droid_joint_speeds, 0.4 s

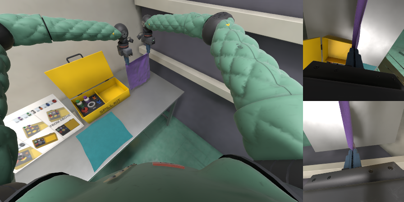R joints 97 13 -108 53 -75 80 82, 1034 -58 310, 0 0 -100, 70 72 0, 2. L joints 102 31 -110 90 -80 76 7, 867 116 310, 0 0 -100, -75 -66 0, 2. Torso joints 802. Base. Head -5 52. Camera 145 -4 753, 61 -6 -79, -9 -100 0

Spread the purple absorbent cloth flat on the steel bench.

[-0.01, -0.02, -0.01, -0.03, 0.00, -0.01, 0.16, 0.98, 0.00, 0.02, -0.02, -0.05, 0.02, -0.01, -0.12, 0.98, 0.002, 0.000, 0.000, 0.000, 0.00, 0.00]
